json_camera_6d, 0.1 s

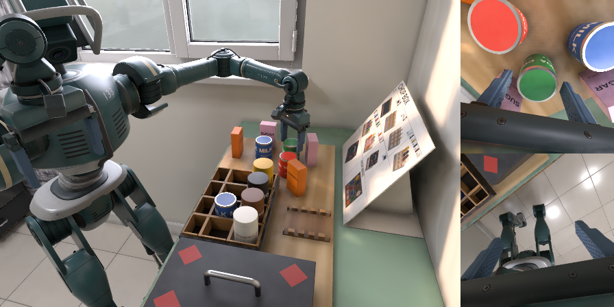R -283 16 560, 5 85 53, -60 45 -66, 110. L 207 -37 1081, 5 85 53, -49 -44 76, 74. Base. Camera 638, -5 -85 -53
{"right": {"position": [-0.283, 0.016, 0.560], "rotation": [0.799, 0.283, -0.530, -0.599, 0.453, -0.661], "gripper": 0.110}, "left": {"position": [0.207, -0.037, 1.081], "rotation": [-0.873, 0.294, -0.389, -0.485, -0.441, 0.755], "gripper": 0.074}, "base": [0.000, 0.000, 0.000]}

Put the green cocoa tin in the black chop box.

{"right": {"position": [-0.283, 0.016, 0.559], "rotation": [0.799, 0.283, -0.530, -0.599, 0.453, -0.660], "gripper": 0.110}, "left": {"position": [0.207, -0.026, 1.087], "rotation": [-0.873, 0.294, -0.389, -0.485, -0.441, 0.755], "gripper": 0.047}, "base": [0.000, 0.000, 0.000]}
